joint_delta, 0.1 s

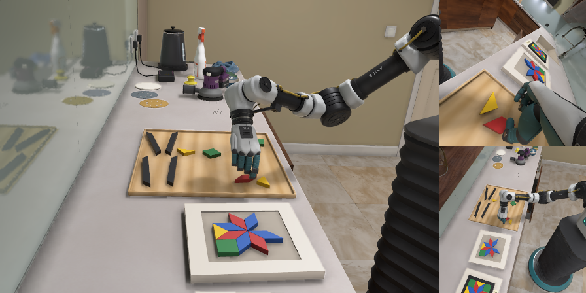R joints 21 37 89 70 -92 -59, 470 -356 38, 1 0 -100, 42 91 0, 23, tips 16 21 107, 16 74 108, 6 43 74, -10 40 66, -22 39 60. Torso joints 447. Base. Camera 1147 436 548, -54 -75 -38, -82 57 6

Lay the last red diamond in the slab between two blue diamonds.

R480530482531519468501t500500500i500500500m500500500r500500500l500500500 B500500500
